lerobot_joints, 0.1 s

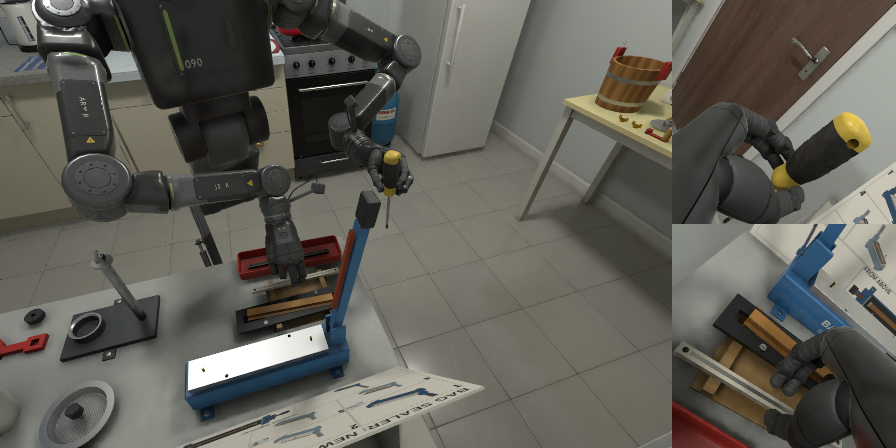R joints 55 13 -101 95 17 -87 109, 396 -1 43, 0 0 -100, 97 -25 0, 19, tips 15 29 124, 23 64 125, 6 64 125, -10 40 66, -21 39 60. L joints 31 61 -79 125 137 70 7, 443 218 237, 81 -55 -20, -56 -83 0, 20, tips 15 -29 124, 24 -63 125, 6 -65 125, -10 -43 56, -22 -42 51. Torso joints 392. Base. Camera 877 -176 659, -63 38 -68, 52 85 -1
{"right_j1.pos": 54.7, "right_j2.pos": 13.4, "right_j3.pos": -101.0, "right_j4.pos": 94.7, "right_j5.pos": 17.1, "right_j6.pos": -87.3, "right_j7.pos": 109.5, "right_grip.pos": 20, "right_thumb_x.pos": 15.0, "right_thumb_y.pos": 29.5, "right_thumb_z.pos": 124.2, "right_index_x.pos": 23.5, "right_index_y.pos": 63.8, "right_index_z.pos": 125.2, "right_middle_x.pos": 6.1, "right_middle_y.pos": 64.0, "right_middle_z.pos": 125.4, "right_ring_x.pos": -9.7, "right_ring_y.pos": 40.0, "right_ring_z.pos": 65.9, "right_little_x.pos": -21.4, "right_little_y.pos": 39.0, "right_little_z.pos": 59.7, "left_j1.pos": 31.4, "left_j2.pos": 60.7, "left_j3.pos": -79.3, "left_j4.pos": 124.7, "left_j5.pos": 137.0, "left_j6.pos": 70.2, "left_j7.pos": 7.2, "left_grip.pos": 21, "left_thumb_x.pos": 14.8, "left_thumb_y.pos": -28.8, "left_thumb_z.pos": 124.3, "left_index_x.pos": 23.7, "left_index_y.pos": -62.8, "left_index_z.pos": 124.5, "left_middle_x.pos": 5.8, "left_middle_y.pos": -65.0, "left_middle_z.pos": 124.9, "left_ring_x.pos": -10.0, "left_ring_y.pos": -42.7, "left_ring_z.pos": 56.0, "left_little_x.pos": -21.9, "left_little_y.pos": -42.0, "left_little_z.pos": 50.6, "t1.pos": 391.7, "forward.pos": 0.0, "left.pos": 0.0, "turn_left.pos": 0.0}

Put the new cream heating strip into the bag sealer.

{"right_j1.pos": 53.6, "right_j2.pos": 12.8, "right_j3.pos": -102.1, "right_j4.pos": 92.1, "right_j5.pos": 16.0, "right_j6.pos": -85.1, "right_j7.pos": 110.2, "right_grip.pos": 20, "right_thumb_x.pos": 15.0, "right_thumb_y.pos": 29.3, "right_thumb_z.pos": 124.2, "right_index_x.pos": 23.5, "right_index_y.pos": 63.9, "right_index_z.pos": 125.2, "right_middle_x.pos": 5.9, "right_middle_y.pos": 63.8, "right_middle_z.pos": 124.9, "right_ring_x.pos": -9.8, "right_ring_y.pos": 39.6, "right_ring_z.pos": 66.1, "right_little_x.pos": -20.9, "right_little_y.pos": 39.1, "right_little_z.pos": 60.0, "left_j1.pos": 31.4, "left_j2.pos": 60.7, "left_j3.pos": -79.3, "left_j4.pos": 124.7, "left_j5.pos": 137.0, "left_j6.pos": 70.2, "left_j7.pos": 7.3, "left_grip.pos": 6, "left_thumb_x.pos": 16.6, "left_thumb_y.pos": -45.7, "left_thumb_z.pos": 119.4, "left_index_x.pos": 22.7, "left_index_y.pos": -55.7, "left_index_z.pos": 122.5, "left_middle_x.pos": 6.1, "left_middle_y.pos": -57.8, "left_middle_z.pos": 122.6, "left_ring_x.pos": -10.1, "left_ring_y.pos": -42.9, "left_ring_z.pos": 56.0, "left_little_x.pos": -21.4, "left_little_y.pos": -41.6, "left_little_z.pos": 50.9, "t1.pos": 392.1, "forward.pos": 0.0, "left.pos": 0.0, "turn_left.pos": 0.0}
